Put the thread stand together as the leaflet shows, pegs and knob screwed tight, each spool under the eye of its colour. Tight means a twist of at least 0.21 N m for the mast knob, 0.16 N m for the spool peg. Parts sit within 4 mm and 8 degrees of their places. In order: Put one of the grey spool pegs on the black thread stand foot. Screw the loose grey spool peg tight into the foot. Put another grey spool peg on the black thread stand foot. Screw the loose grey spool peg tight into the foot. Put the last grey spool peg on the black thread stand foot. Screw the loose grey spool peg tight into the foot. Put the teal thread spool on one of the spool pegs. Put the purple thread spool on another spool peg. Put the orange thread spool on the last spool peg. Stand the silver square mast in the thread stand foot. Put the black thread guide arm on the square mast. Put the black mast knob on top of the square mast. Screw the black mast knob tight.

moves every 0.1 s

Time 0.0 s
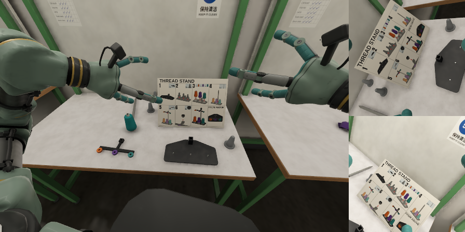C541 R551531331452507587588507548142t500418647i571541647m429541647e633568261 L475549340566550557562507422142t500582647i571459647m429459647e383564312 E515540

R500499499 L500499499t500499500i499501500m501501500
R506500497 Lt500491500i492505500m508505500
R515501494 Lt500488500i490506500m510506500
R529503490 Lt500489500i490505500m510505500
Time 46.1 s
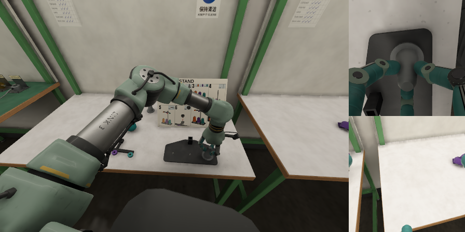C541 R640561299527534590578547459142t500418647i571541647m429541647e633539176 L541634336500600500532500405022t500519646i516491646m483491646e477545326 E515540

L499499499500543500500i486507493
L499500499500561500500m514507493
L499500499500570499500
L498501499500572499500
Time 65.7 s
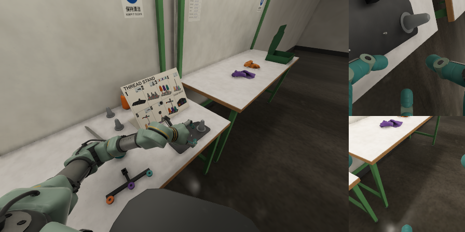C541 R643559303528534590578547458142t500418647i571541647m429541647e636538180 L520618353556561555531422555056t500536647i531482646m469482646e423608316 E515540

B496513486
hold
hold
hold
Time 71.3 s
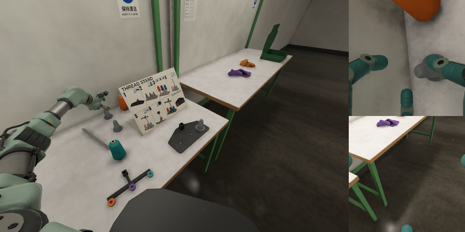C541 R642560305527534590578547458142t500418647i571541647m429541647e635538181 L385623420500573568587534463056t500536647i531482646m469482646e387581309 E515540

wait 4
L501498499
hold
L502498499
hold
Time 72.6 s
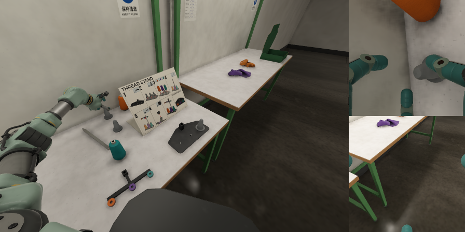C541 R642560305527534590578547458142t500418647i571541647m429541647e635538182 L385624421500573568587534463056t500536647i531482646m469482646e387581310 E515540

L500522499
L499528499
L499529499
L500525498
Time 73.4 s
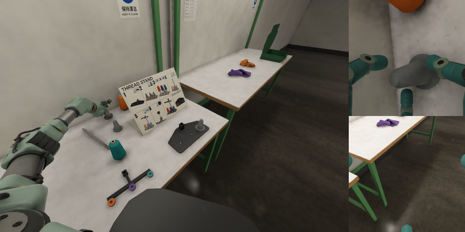C541 R642560305527534590578547458142t500418647i571541647m429541647e635538182 L385637421500573568587534463056t500536647i531482646m469482646e390587310 E515540

hold
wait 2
Lt500495500i497503500m504502500
hold
Lt500495500i497503500m504502500
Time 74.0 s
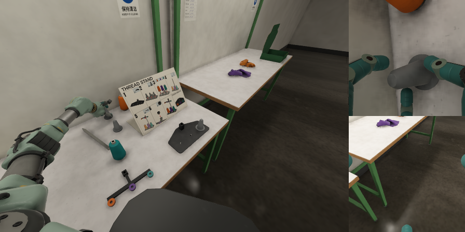C541 R642560305527534590578547458142t500418647i571541647m429541647e635538182 L385637421500573568587534463049t500532647i529484646m472483646e391587310 E515540

Lt500495500i496502500m504502500
Lt500495500i496502500m504503500
Lt500495500i496502500m504503500
Lt500495500i496502500m504502500
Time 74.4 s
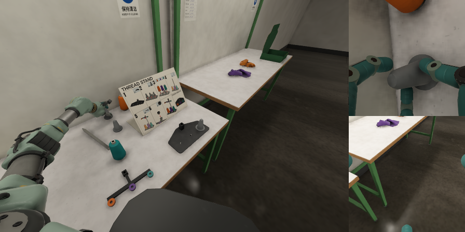C541 R642560305527534590578547458142t500418647i571541647m429541647e635538182 L385637421500573568587534463039t500526647i524486646m476486646e391587310 E515540

Lt500495500i496502500m504502500
Lt500495500i496502500m504502500
Lt500500499i496502500m499500500
Lt500501499i496502500
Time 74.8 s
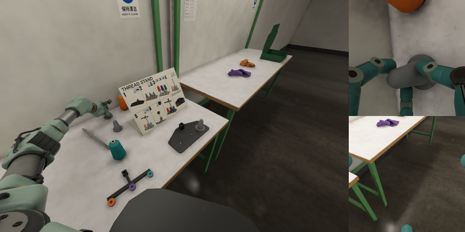C541 R642560305527534590578547458142t500418647i571541647m429541647e635538182 L385637421500573568587534463033t500523647i521488647m478486647e391587310 E515540

Lt500493498i494503498m508505497
Lt500487496i488507494m515509494
Li488507493m515509493
L500496499
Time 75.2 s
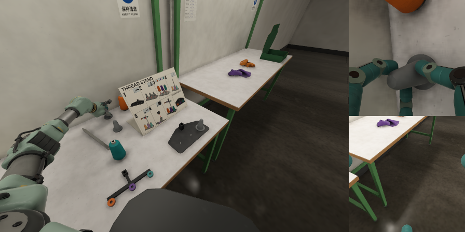C541 R642560305527534590578547458142t500418647i571541647m429541647e635538182 L385637421500573568587534463029t500521646i518489646m479486646e390587310 E515540

L500492499m514510494
L501484497t500489495i490506495
L503473495500502500500
L510463487500506500500
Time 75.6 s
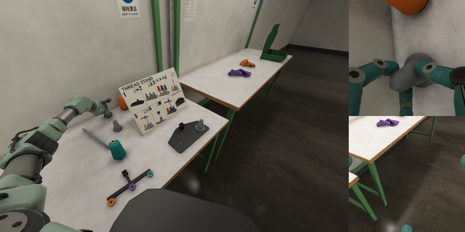C541 R642560305527534590578547458142t500418647i571541647m429541647e635538181 L385634420500573568586534463028t500521646i517490645m479487647e389586310 E515540

L520457475499512501500
L530455464498517501500i491505496m514510493
L536454456498521501500t500487495i490506496m515511492
L539454453497523501500t500486494i488507495m517512491
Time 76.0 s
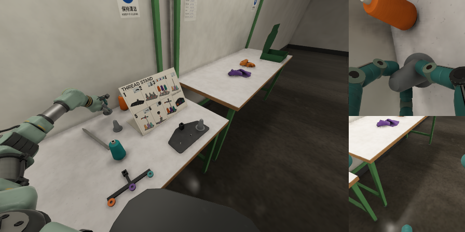C541 R642559305527534590578547458142t500418647i571541647m429541647e635537181 L393620412509574567580535451027t500521646i517490645m479487647e380580302 E515540

L540454452497524501500t500484492i486508493m519513489
L541454453497524501500t500484493
L541454453497524501500
L541453453497524501500i487508494m519514489
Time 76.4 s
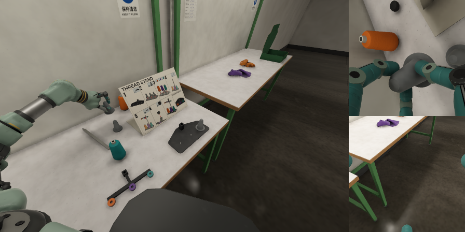C541 R642560305527534590578547458142t500418647i571541647m429541647e635538182 L406607398524576561565534432027t500520646i517490645m480487647e373572295 E515540

L540453453497524501500
L541454454497524501500
L544457455497524501500
L551464461497524501500
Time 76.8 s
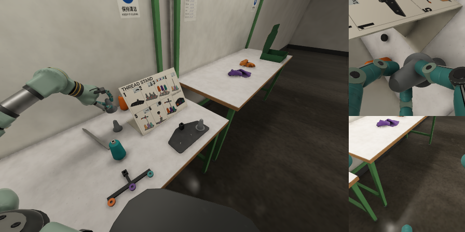C541 R642560305527534590578547458142t500418647i571541647m429541647e635538182 L419593384536578551546533417027t500520646i517490645m480487647e370566292 E515540

L559474468498523501500
L567488479498521501500
L571501488498519501500
L573511495498516501500
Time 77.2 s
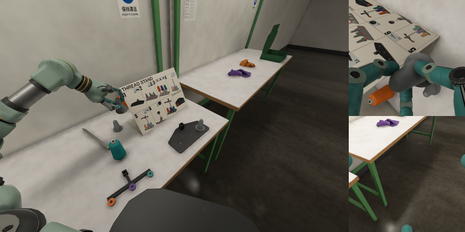C541 R642560305527534590578547458142t500418647i571541647m429541647e635538182 L438588376546580540525531408027t500520646i517490645m480487647e374567298 E515540

L572518497498513501500
L571524496499511500500
L569528493499509500500t500484492i488507494
L566533489
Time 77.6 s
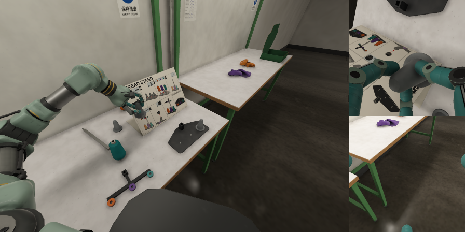C541 R642560305527534590578547458142t500418647i571541647m429541647e635538182 L460595374550581532513530405027t500520646i517490645m480487647e384574309 E515540

L564537486500504500500
L562539483
L560541482500502500500
L559542481i488507495m519515489
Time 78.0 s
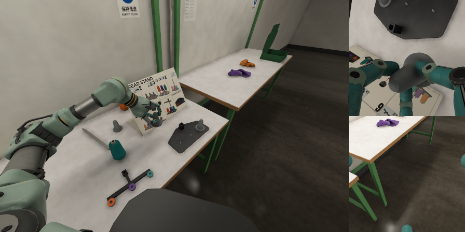C541 R642560305527534590578547458142t500418647i571541647m429541647e635538182 L480607370550581530509529405027t500520646i516490645m479487647e394582316 E515540

L559543481
L557541482
L552537483
L543531486
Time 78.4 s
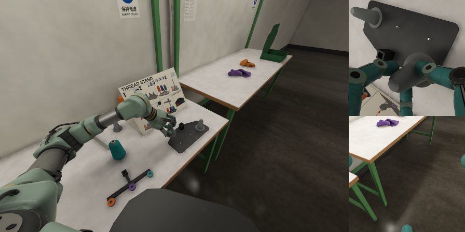C541 R642560305527534590578547458142t500418647i571541647m429541647e635538182 L497620365551581529509529405027t500520646i516489645m479487647e406592320 E515540

L534525488
L525518491
L518513494
L511508496
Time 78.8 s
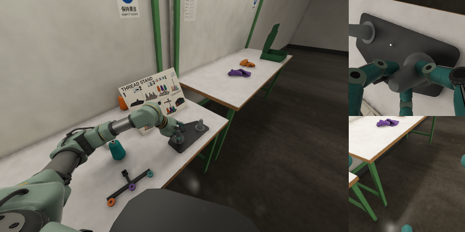C541 R642560305527534590578547458142t500418647i571541647m429541647e635537182 L507627362551581529509529405027t500520646i516489645m479487647e413597321 E515540

hold
hold
Li489507495m519516488
hold
hold
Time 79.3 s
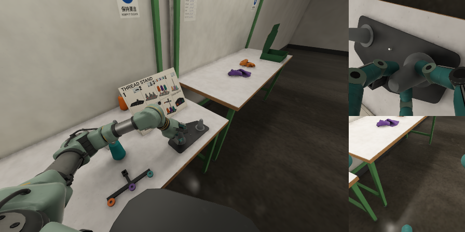C541 R642560305527534590578547458142t500418647i571541647m429541647e635538182 L509629361551581529509529405027t500520646i516489645m479487647e415599321 E515540

hold
hold
L498499499
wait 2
L498502499
L498505499
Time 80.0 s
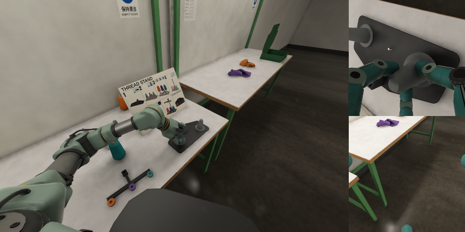C541 R642560305527534590578547458142t500418647i571541647m429541647e635538182 L508629361551581529509529405027t500520646i516489645m479487647e414599321 E515540

L497509498
L497510498
L498510498
L499509499
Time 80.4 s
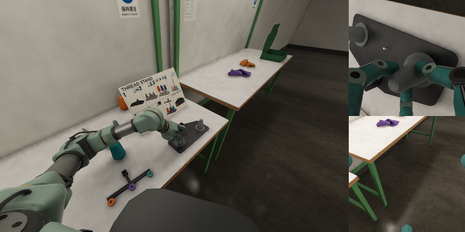C541 R642560305527534590578547458142t500418647i571541647m429541647e635538182 L508633361551581529509529405027t500520646i516489645m479487647e414600319 E515540

L499507499
L499504499
hold
hold
Lt500488495i492505497m514512492
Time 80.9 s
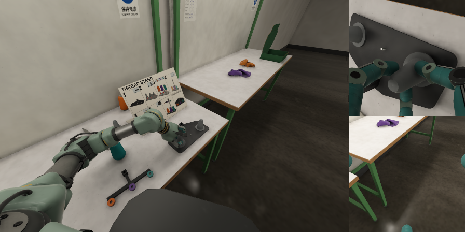C541 R642560305527534590578547458142t500418647i571541647m429541647e635538182 L508634361551581530509529405026t500520646i517489646m480487646e414602319 E515540

L499501500t500496498i497502499m505505498
Lt500501500i500499499m499500500
Lt500502500i501499499m498499500
Lt500503500i502498500m497499500
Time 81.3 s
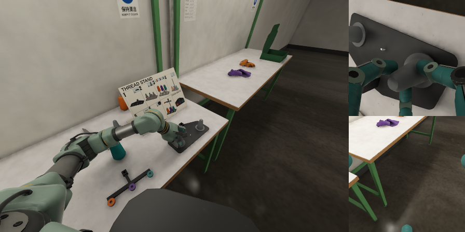C541 R642560305527534590578547458142t500418647i571541647m429541647e635538182 L508634361551581529509529405031t500523646i519489646m479485646e414602319 E515540

Lt500504500i503498500m496499500
Lt500511500i509494500m490496500
L499499499t500511500m494498500
Lt500507500
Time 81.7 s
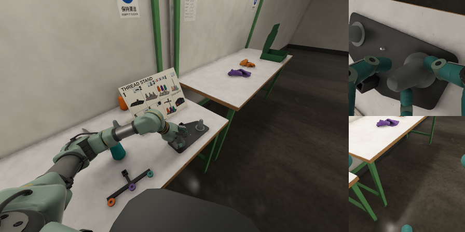C541 R642560305527534590578547458142t500418647i571541647m429541647e635538182 L508635361551581529509529405050t500534646i527484646m471483646e414602319 E515540

Lt500502500i503499501m499500500
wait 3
L499498499499500502500
L499497500497500505500
L500496500494499510500
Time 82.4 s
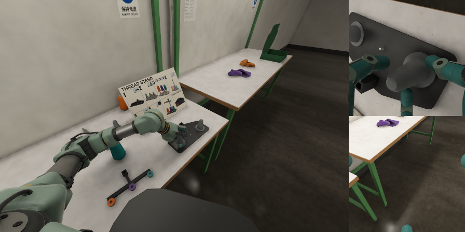C541 R642560305527534590578547458142t500418647i571541647m429541647e635538182 L508635361549582529508528404052t500535646i529483647m471483646e415601319 E515540

L501495501490497514500
L502494501487495518500
L502493502484492521500
L502492502482488522500
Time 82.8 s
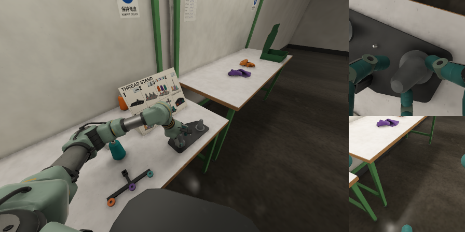C541 R642560305527534590578547458142t500418647i571541647m429541647e635538182 L508634361534592520508518402052t500535646i529483647m471483646e423593327 E515540

L502492502482484523500
L502492502483481522500
L501492501486479520500
L500494501489477515500e535476511
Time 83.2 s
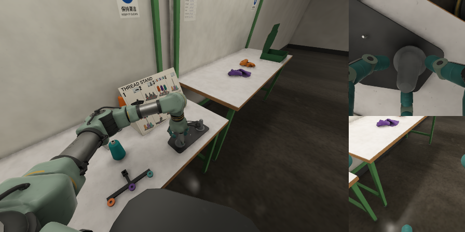C541 R642560305527534590578547458142t500418647i571541647m429541647e635537181 L508632361509599505524503403052t500535646i529483647m471483646e437581334 E515540

L500496500493477509500
L499498500497483505500
L499498499499490502500
hold
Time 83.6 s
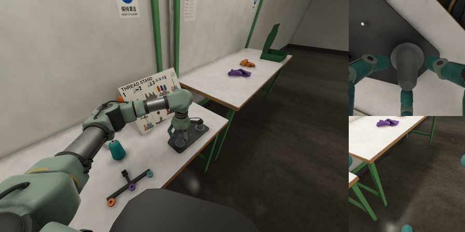C541 R642560304527534590578547458142t500418647i571541647m429541647e634537181 L508632361500600500543500410052t500535646i529483647m471483646e442577336 E515540

hold
hold
hold
L499499500t500495500i495503500m504502500
hold
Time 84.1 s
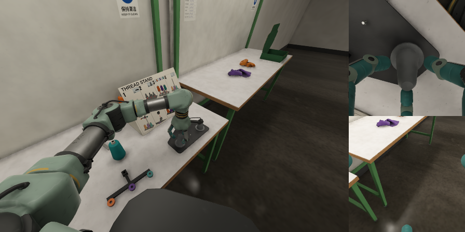C541 R642560304527534590578547458142t500418647i571541647m429541647e634537181 L508632361500600500544500410047t500532646i527484647m472484646e442577336 E515540

Lt500495500i495503500m504502500
Lt500495500i495503500m504503500
Lt500495500i495503500m504503500
Lt500495500i495503500m504503500
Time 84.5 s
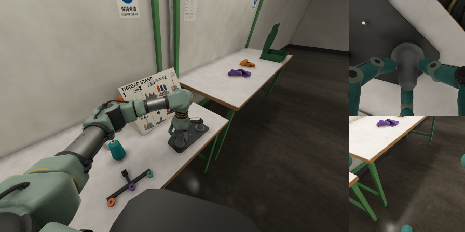C541 R642560304527534590578547458142t500418647i571541647m429541647e635537181 L508632362500600500544500410035t500525646i521488647m477487646e442577336 E515540

Lt500496500i495503500m504502500
Lt500496500i495503500m504502500
Lt500496500i495503499m504502500
Lt500496500i495503499m504502500
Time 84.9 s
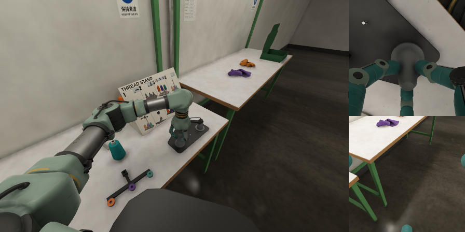C541 R642560305527534590578547458142t500418647i571541647m429541647e635537181 L508632362500600500544500410024t500521647i516491647m481489647e442577336 E515540

Lt500495500i499501499m504502500
Lt500497499i495503498m504502498
Lt500492496i488507494m511507494
Lt500490495i485509492m513508493
L499499499500512500500
L499499499500534500500
L499500499500555500500
